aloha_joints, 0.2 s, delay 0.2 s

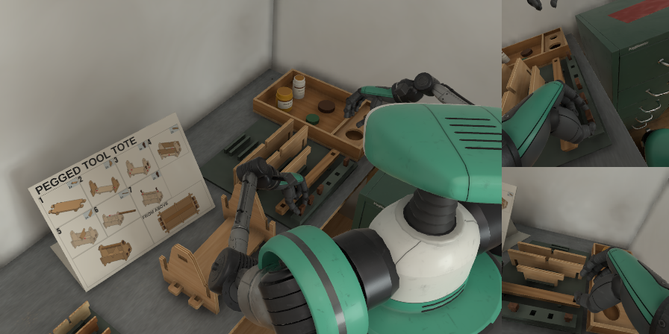R joints 40 59 -35 78 104 -49 -17, 573 -322 200, 6 48 -87, 94 25 21, 28, tips 15 25 124, 21 68 125, 4 69 125, -12 69 122, -28 71 109. L joints 41 5 -44 62 67 -68 -29, 464 -88 52, -34 -17 -92, -43 90 -1, 11, tips 15 -29 124, 15 -66 125, 6 -43 75, -10 -40 66, -21 -39 60. Torso joints 356. Base. Camera -311 471 1131, 63 -33 -70, -46 -89 0
[0.723, 0.084, -0.774, 1.089, 1.171, -1.183, -0.510, 0.11, 0.015, -0.029, 0.124, 0.015, -0.066, 0.125, 0.006, -0.043, 0.075, -0.010, -0.040, 0.066, -0.021, -0.039, 0.060, 0.690, 1.038, -0.614, 1.365, 1.815, -0.848, -0.294, 0.29, 0.015, 0.025, 0.124, 0.021, 0.068, 0.125, 0.004, 0.069, 0.125, -0.012, 0.069, 0.122, -0.028, 0.071, 0.109, 0.356, 0.000, 0.000, 0.000]

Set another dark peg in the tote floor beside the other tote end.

[0.723, 0.085, -0.774, 1.088, 1.172, -1.185, -0.510, 0.00, 0.016, -0.036, 0.123, 0.016, -0.060, 0.124, 0.006, -0.044, 0.072, -0.010, -0.040, 0.065, -0.020, -0.039, 0.059, 0.692, 1.037, -0.615, 1.365, 1.813, -0.849, -0.291, 0.29, 0.015, 0.025, 0.124, 0.022, 0.068, 0.125, 0.004, 0.069, 0.125, -0.012, 0.069, 0.122, -0.028, 0.071, 0.109, 0.356, 0.000, 0.000, 0.000]
